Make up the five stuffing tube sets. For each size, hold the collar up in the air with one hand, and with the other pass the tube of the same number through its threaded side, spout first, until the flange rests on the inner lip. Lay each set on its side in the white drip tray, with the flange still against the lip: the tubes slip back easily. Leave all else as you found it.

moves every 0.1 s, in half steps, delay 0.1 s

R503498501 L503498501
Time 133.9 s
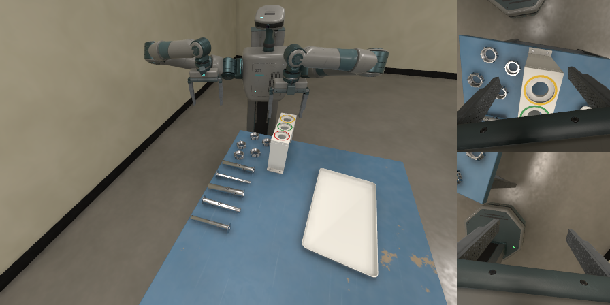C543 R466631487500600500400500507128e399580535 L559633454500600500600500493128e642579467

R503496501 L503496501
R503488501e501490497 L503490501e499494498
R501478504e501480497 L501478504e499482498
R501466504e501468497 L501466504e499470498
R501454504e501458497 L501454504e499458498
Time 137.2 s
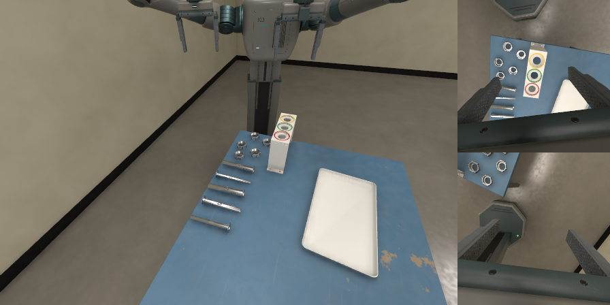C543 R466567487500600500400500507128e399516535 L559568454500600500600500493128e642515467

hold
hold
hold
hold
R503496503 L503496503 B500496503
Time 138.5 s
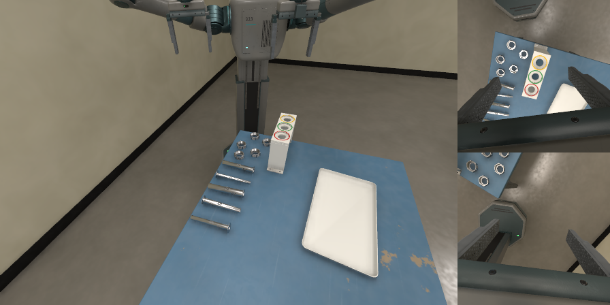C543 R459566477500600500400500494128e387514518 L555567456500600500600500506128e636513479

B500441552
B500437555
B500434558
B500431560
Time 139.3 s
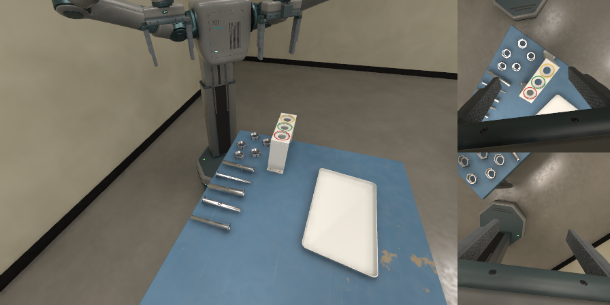C543 R445566451500600500407500463128e363514466 L543567460500600500593500536128e612513508

B501432560
B500434558
B500437555
B500441553
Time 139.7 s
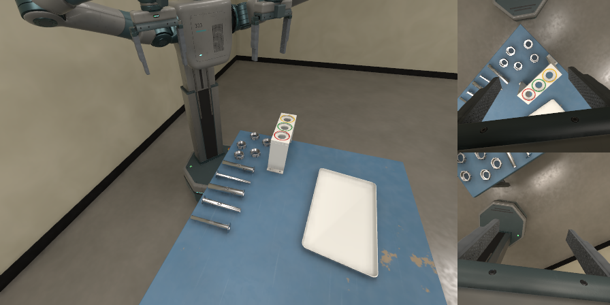C543 R441566433500600500416500446128e358514435 L535567461500600500584500554128e596513520

B500445548
B500450544
B500456539
B499462534
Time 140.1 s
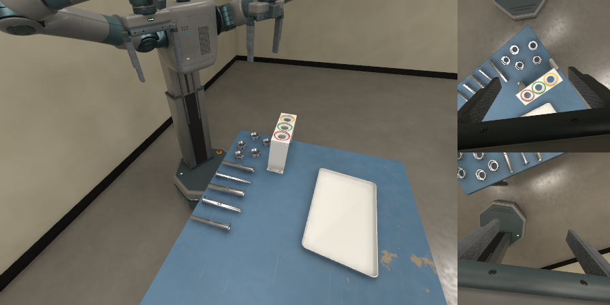C543 R440566420500600500424500435128e358514410 L530567460500600500576500565128e582513528

B499468527
B499475522
B500483515
B500490509
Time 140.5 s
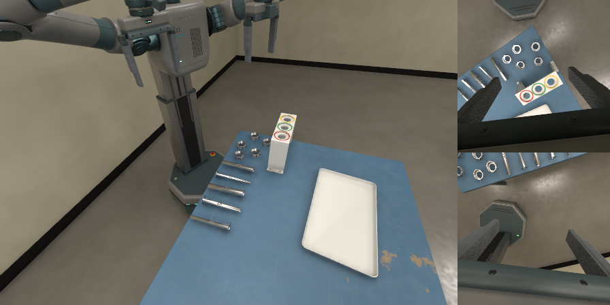C543 R441566412500600500429500429128e360514395 L527567460500600500571500571128e573513531

hold
hold
hold
hold
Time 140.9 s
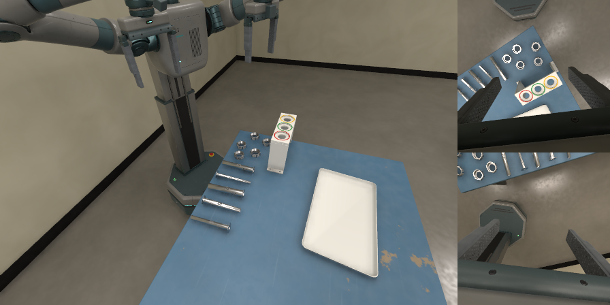C543 R442566412500600500430500429128e361514392 L527567460500600500570500571128e571513532

hold
hold
hold
hold
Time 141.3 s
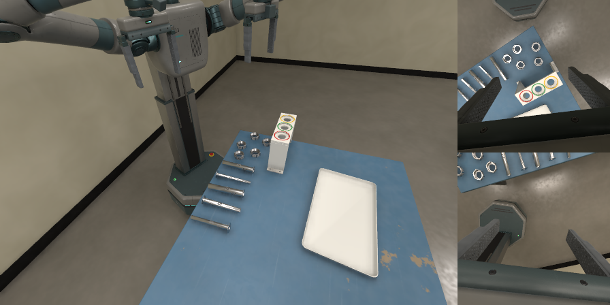C543 R441566411500600500430500429128e360514392 L526567460500600501570500571128e571513531

hold
B501498500
B504491502
B509480506
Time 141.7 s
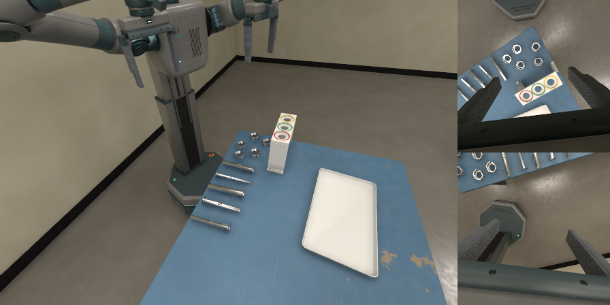C543 R441565412500600500430500429128e360514392 L527567460500600500570500571128e571513531

B514468509
B519457511
B523449513
B526443515
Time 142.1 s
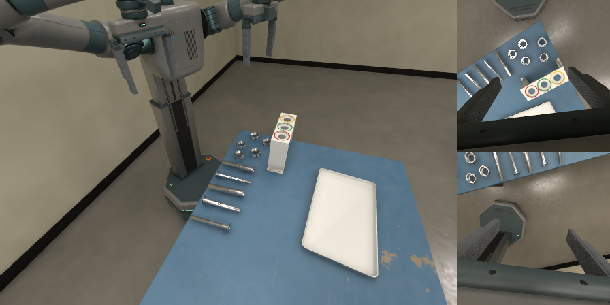C543 R440565401500600500431500427128e359514378 L524567451500600500569500573128e566513522

B527440516
B526440516
B525443515
B523448513
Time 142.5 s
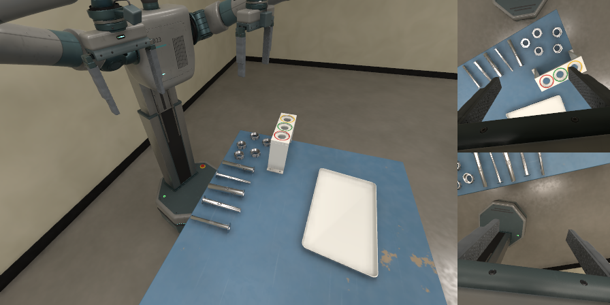C543 R436566372500600500435500424128e357514350 L518567426500600501565500576128e558513503

B520455512
B515465509
B510477506
B505489503
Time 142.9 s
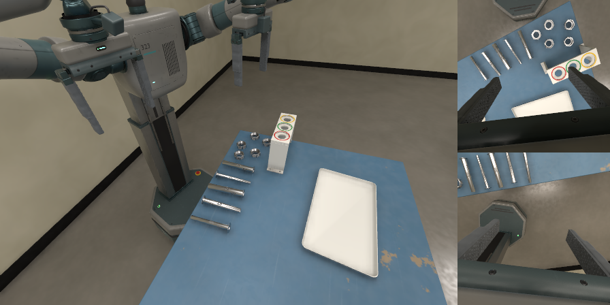C543 R435566354500600501438500422128e357514328 L515567411500600501562499578128e552513489

B504493502
B508488503
B516478506
B523467509
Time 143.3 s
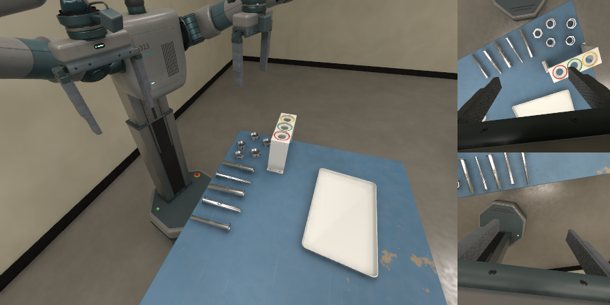C543 R436564352500600499438499421128e357514323 L515567410500600500562500579128e551513485

B529458511
B534451513
B537447514
B538446514
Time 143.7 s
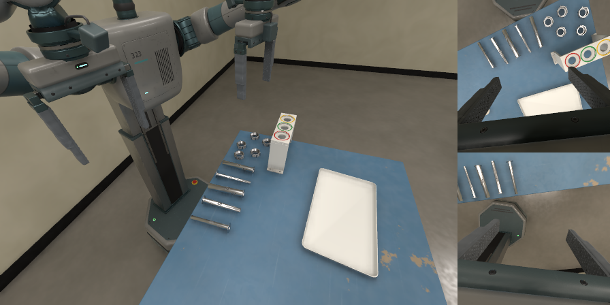C543 R439566328500600500441500419128e361514301 L516568389500600501559500581128e549514469

B538446514
B536449514
B533452513
B529459511
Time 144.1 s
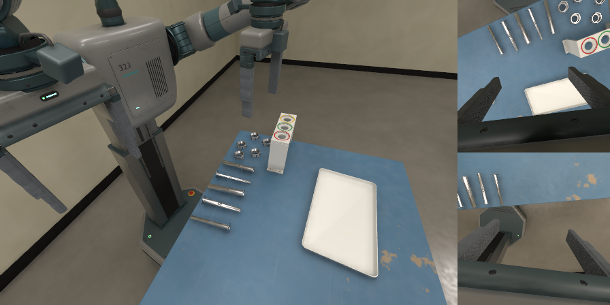C543 R443566304500600500444500417128e367514273 L518567367500600501556500583128e548513448

B523467509
B516477506
B509487503
hold
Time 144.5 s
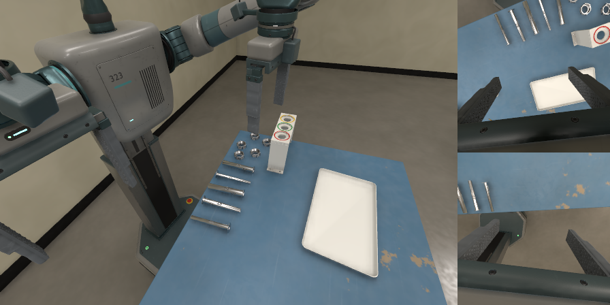C543 R446566289500600501446500416128e372514254 L520568354500600501554499584128e548513435

hold
hold
hold
hold
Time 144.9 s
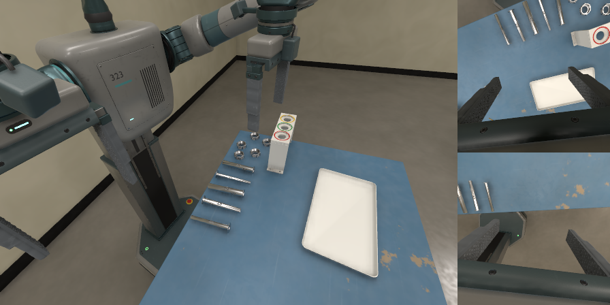C543 R447565290500600500446500416128e372514253 L520567355500600500554500584128e548513434

hold
hold
hold
R498496507
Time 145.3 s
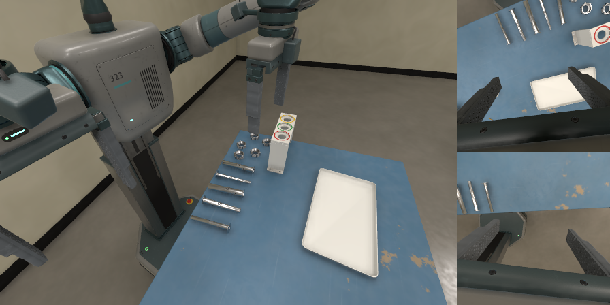C543 R447566288500600500446500416128e372514253 L520567354500600501554500584128e548513433

hold
hold
hold
hold
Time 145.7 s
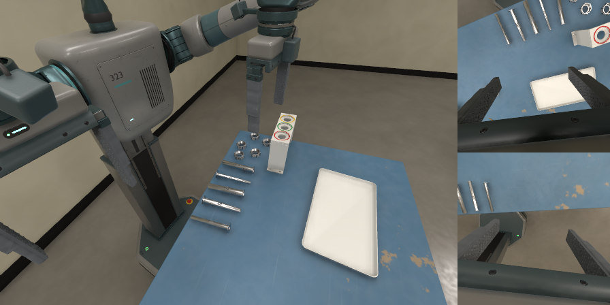C543 R447566289500600500446500416128e372514253 L520567354500600500554500584128e548513433

hold
hold
hold
hold
hold
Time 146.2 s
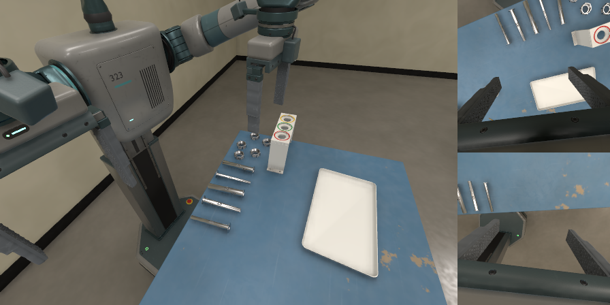C543 R447566289500600500446500416128e372514253 L520567354500600500554500584128e548513433

R498496505
R498496507
hold
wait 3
R515510505499494498497 L497504510499498503460
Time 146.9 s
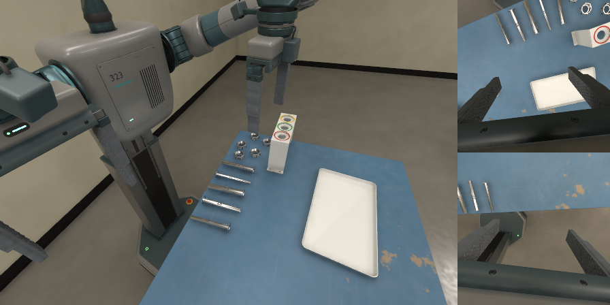C543 R447565289500600500446500416128e372514253 L520567354500600500554500584128e548513433

R533526507499486496500 L497512519498498505460
R557550510500474494500 L495524530497496510460
R577568517498464490497 L494532541497494514470
R589584523497458488500e571518489 L494540552496490517500
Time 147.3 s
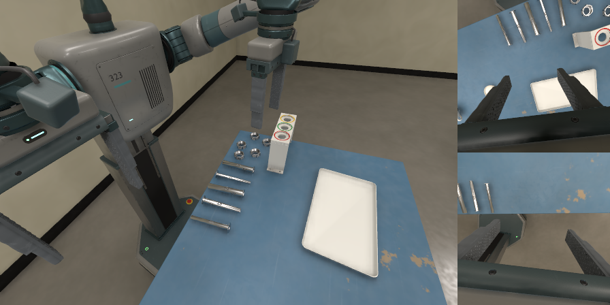C543 R450569290501600500451501413125e375515252 L519569356498600500553501585087e549515436

R593594528495454487497e580520490 L493546559497486519500
R590602532493452488500e584524491 L492550568495484521500
R587606537492450486497e587530492 L492554572494482524500
R583610543490450487500 L491558576493480526500
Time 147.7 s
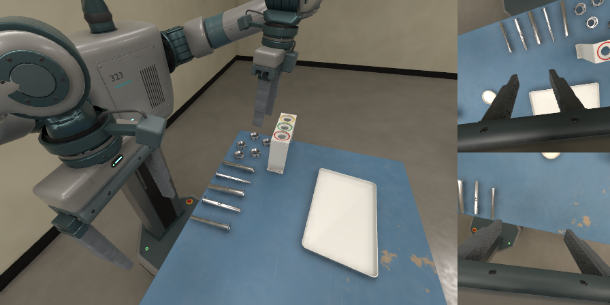C543 R465583293507600499473501404119e387518251 L519576364488599497547508588058e553522446

R579614549490452487497 L489562582491478527500
R572616553489454487500 L487564587492476529500
R568618559488458485497 L483568593490474530500
R562616566488462485500e604554509 L478574599491472531500e484580652
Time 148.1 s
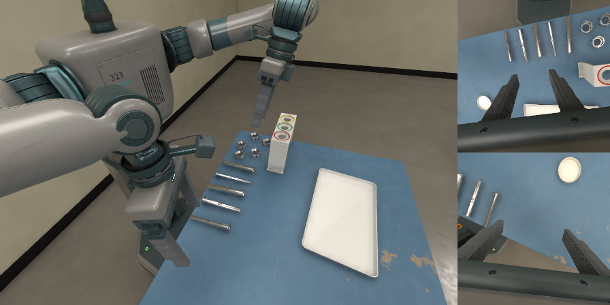C543 R478601300514599497500497400113e402523250 L517586376475596490535518592058e555533464

R557612570487466484497e609554515 L474578603490470534500e466580659
R553606574487474484500e609558520 L470582604490468534500e456576668
R549598575489482483497e609562526 L466584606492466535500
R547588576492494484500 L466586606493466533500
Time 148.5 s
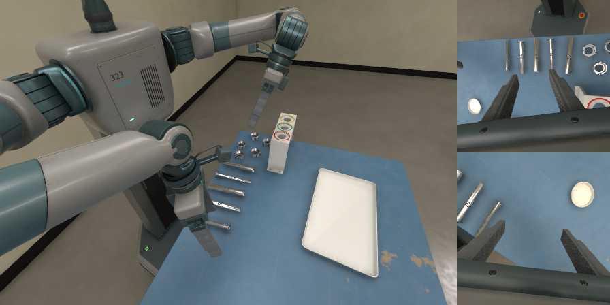C543 R487617308521598494517490402107e419532252 L515596390463591482518527595058e551546489

R546578574493502483497 L466586606496466534500
R545570571495512483500 L469588607500466532500
R544562569496520484497 L471588606502466532500
R542556569499528487500 L476588608507466529500
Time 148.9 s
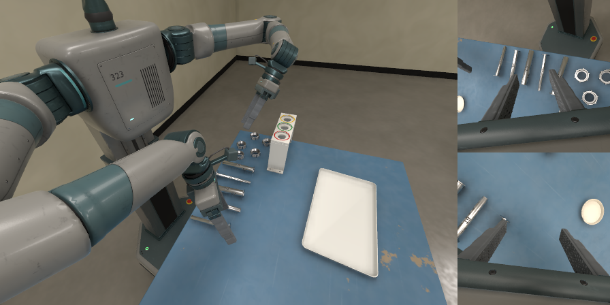C543 R495633321530595489518483403101e436542258 L509612408450581469492532595058e539555514

R541550572503532490497 L482590608510466531500
R538550575507536495500 L489590609514468531500
R534550581509538501497 L495592609515470533500
R527552590512540508500 L503592606515470533500
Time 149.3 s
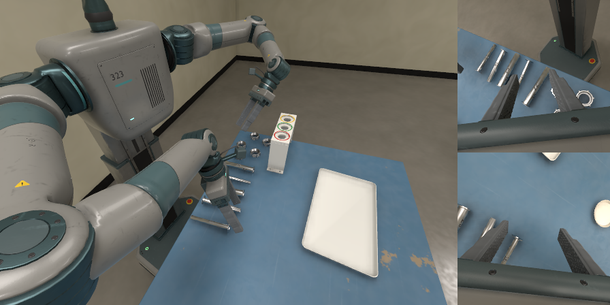C543 R502642333533593484501483401095e452553268 L506627425443573462469525592058e524558531

R519554604515538516497 L510592601513472534500
R509554617520534524500 L517590592511472532500
R499548625522528530497 L522588579508472531500
R493540621525522531500 L524580561506474526500
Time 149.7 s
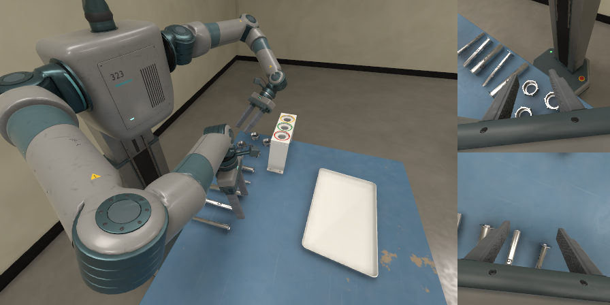C543 R506650348523596485481489402089e465564281 L507641442436564457452511587058e516558538

R488528612524518529497 L524570544504478520500
R488518591520512524500 L521554531501482514500
R488510569515508518497 L516538519502486510500
R493504543511504511500 L509524512
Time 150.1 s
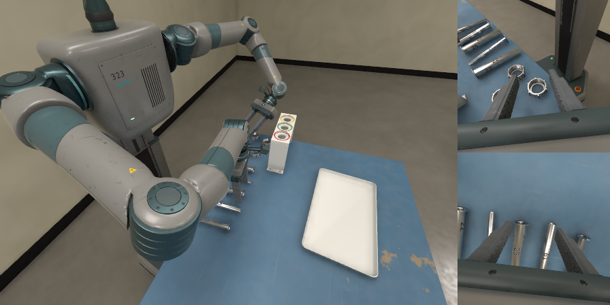C543 R505656366505600495471497404083e472572292 L512653450434556449440502580058e517560537

R494502522506502504497 L504510505501496502500
L500502500
R496500501502500499497
hold
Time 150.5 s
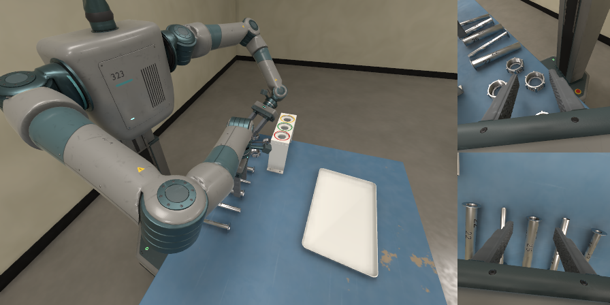C543 R505657372500600500470500405077e473574294 L513656452435554447437500577058e518562536

R498498501500500500497
hold
R497498499500500500497
R497498499 L495496498
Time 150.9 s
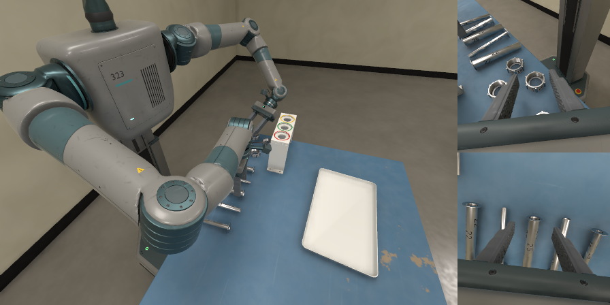C543 R505657372500600500470500405071e473574294 L513656452435554447437500577058e518562536

R497498499500500500497
hold
R497498499500500500497
hold
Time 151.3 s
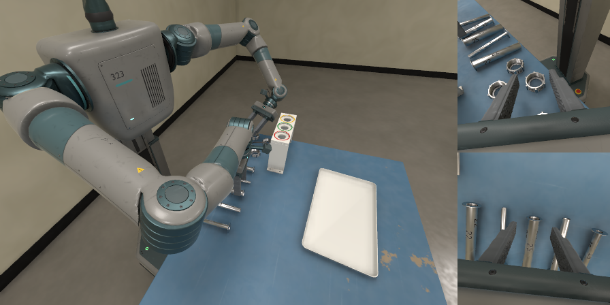C543 R505657372500600500469500405065e473574294 L513656451435554447437500577058e518561536

R497498499500500500497
hold
R497498499500500500497
hold
